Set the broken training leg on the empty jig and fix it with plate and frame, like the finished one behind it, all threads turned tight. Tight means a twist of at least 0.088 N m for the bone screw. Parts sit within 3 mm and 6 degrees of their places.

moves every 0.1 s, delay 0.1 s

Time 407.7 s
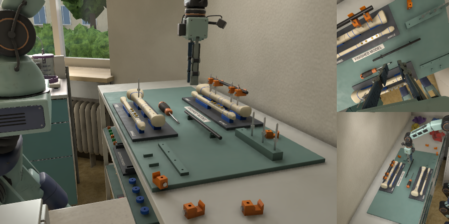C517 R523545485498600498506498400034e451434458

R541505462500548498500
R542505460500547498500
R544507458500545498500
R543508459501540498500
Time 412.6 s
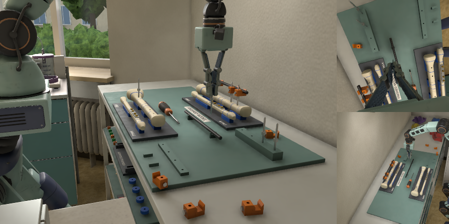C517 R532550474501600501405501468004e455438464

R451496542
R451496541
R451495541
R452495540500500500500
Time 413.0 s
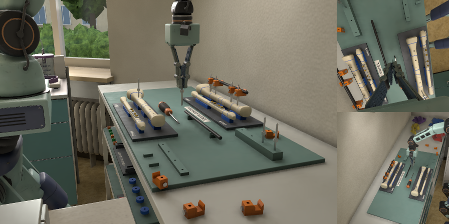C517 R509548492501600501405501468004e440431466

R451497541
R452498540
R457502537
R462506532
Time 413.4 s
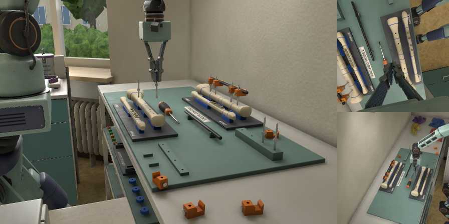C517 R488547510501600500405501469004e428427468

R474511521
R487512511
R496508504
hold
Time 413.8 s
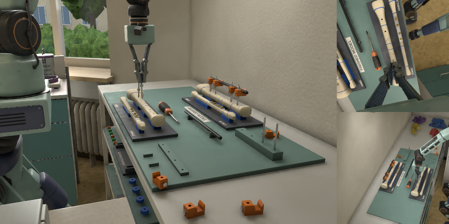C517 R476551519501600500405501469004e424428471

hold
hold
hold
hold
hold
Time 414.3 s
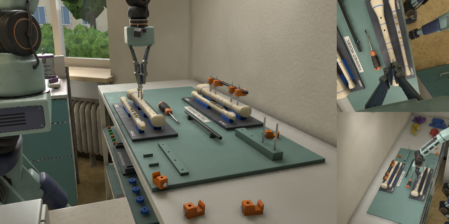C517 R476551520501600501405501468004e424428472

hold
R499499500498500500500
R499500500498500499500
R500502501
R500503500
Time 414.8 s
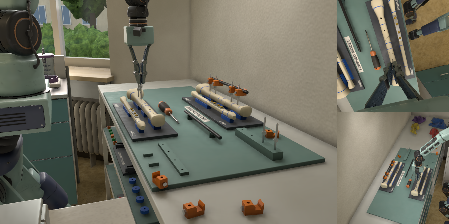C517 R475552520502600499405501468004e424428472

R500503500
R500503500
R500502500
R500503500
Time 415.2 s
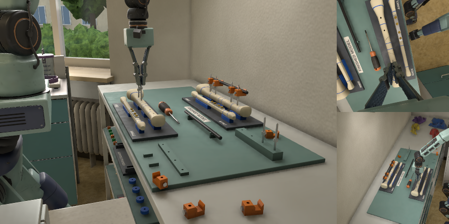C517 R475553520502600499405501468004e424429473

R500504500
R500505500
R500505500
R500504500500500501500
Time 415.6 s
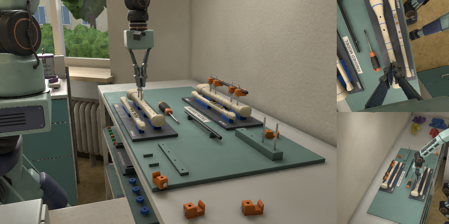C517 R475555520502600499405501468004e425429474

R501503499500500502500
R502502499501500502500
R502502499502500502500
R502502499502500503500
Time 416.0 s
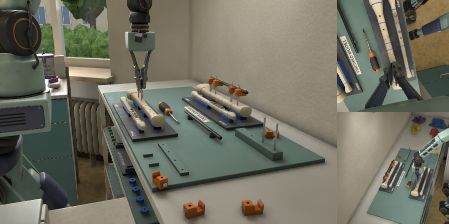C517 R476556520499600500405499469004e426430474

R501502499501500503500
R501502500
hold
R499501500
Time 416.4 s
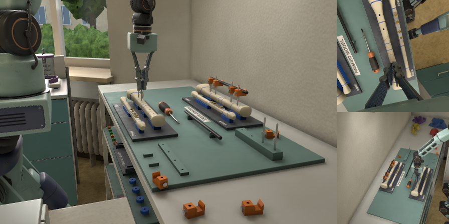C517 R477557519496600501405497468004e428430474

hold
hold
hold
R500500500500500501518
hold
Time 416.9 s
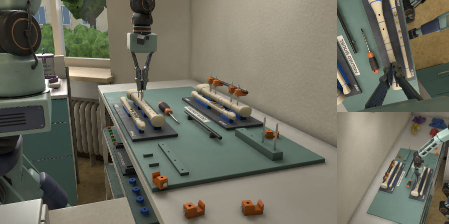C517 R476557519496600501405497468004e428430474

hold
hold
hold
hold
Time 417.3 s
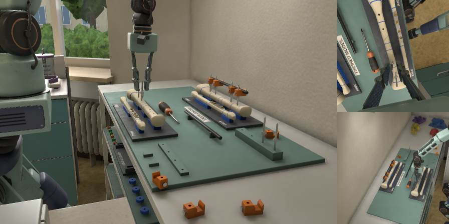C517 R476557519495600501405496468024e429431475

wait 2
R500493500
R500485500
R500479499
R501477499500500500510
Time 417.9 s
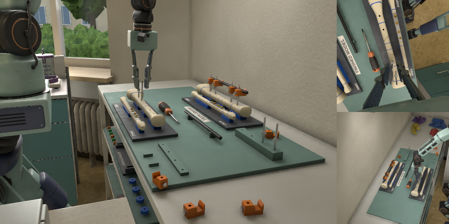C517 R476554519495600501405496468024e428429473

R506475494
R514474487
R528481474500500499500
R538491465
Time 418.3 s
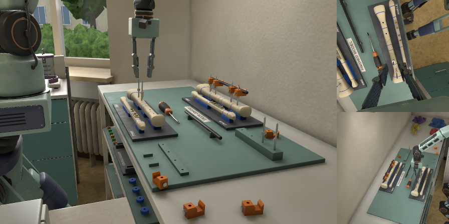C517 R479543516496600501405496468034e426426467

R543498461
R543502459
R543505459
R544505458499500499500
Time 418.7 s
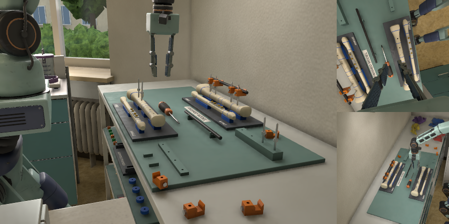C517 R497541500496600502405497468034e432427464

R544505459e523510501
R544505459500500498500
R544506459
R543506459
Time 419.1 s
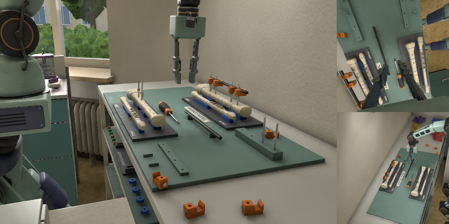C517 R517543482497600501405498468034e444431464

R544505459499500498500
R544505459
R543505459
R544506458
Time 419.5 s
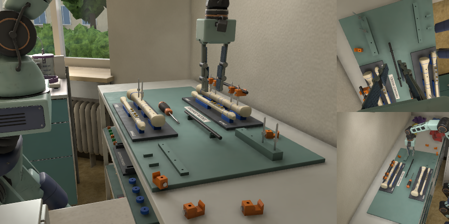C517 R536545464499600501405499468034e458439461

R543507460500500498500
R543509460
R537511465
R531514471
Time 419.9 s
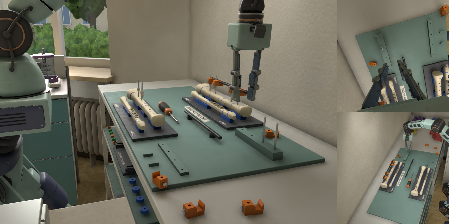C517 R555549447499600501405500468034e473450453

R520514482
R511513491
R504508498
hold
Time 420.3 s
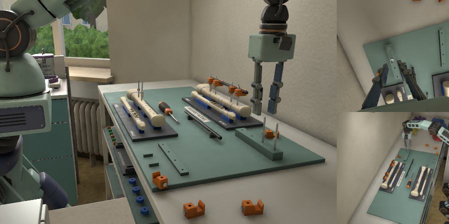C517 R565555438500600501405500468034e482460448

hold
hold
hold
hold
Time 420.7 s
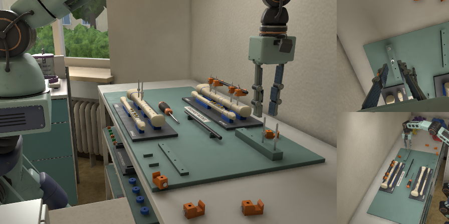C517 R565555438500600501405501468034e482460448

hold
R500509500500500500497
R500518500500500500497
R500526500
R500526500
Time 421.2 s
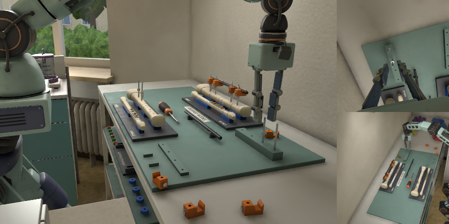C517 R566560438500600501405500468031e482462448

R499522500
R500515500
R500508500
hold
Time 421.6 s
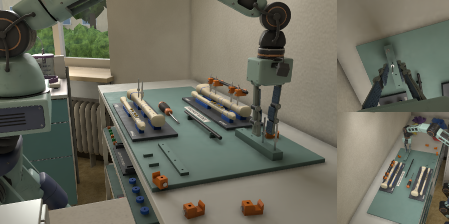C517 R565569438500600501405500468031e485466448

hold
R500499500500500499475
hold
hold
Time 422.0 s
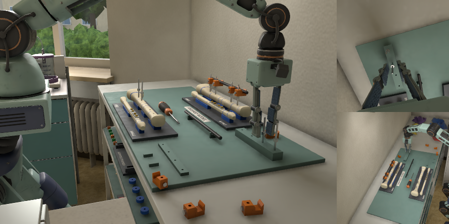C517 R565569438501600501405501468027e484465449

hold
hold
hold
hold
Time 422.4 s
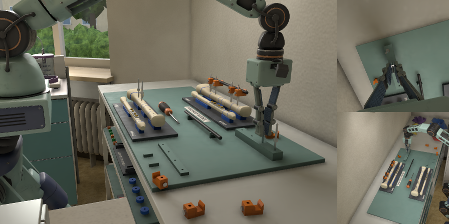C517 R565569438501600501405501468011e484465449

hold
R500491500
R500482500
R499475501
R494473504
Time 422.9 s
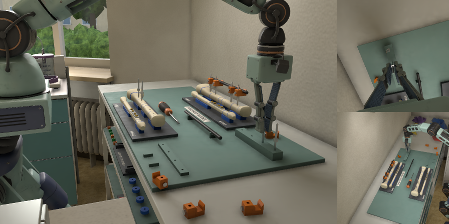C517 R565565438501600501405501468010e483463449

R480473514
R464474524
R453480532
R449488534
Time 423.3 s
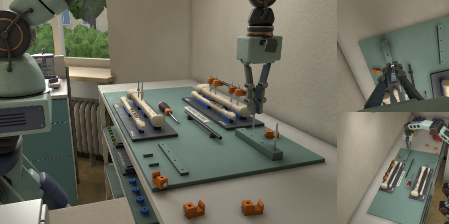C517 R557554443502600501405502468010e474451452

R448493535
R448495535
R448495536
R447495536500500502500
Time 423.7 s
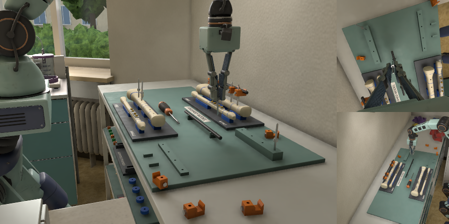C517 R534550458502600501405502468010e456437458

R448495535
R447495536
R447496536
R448497535
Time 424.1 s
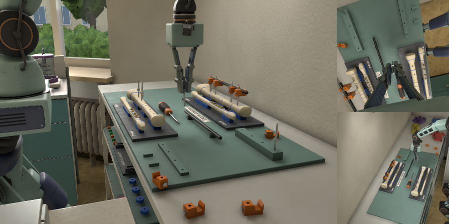C517 R511548474501600500405501468010e439428459

R453501531
R460506527
R473510519
R487511510
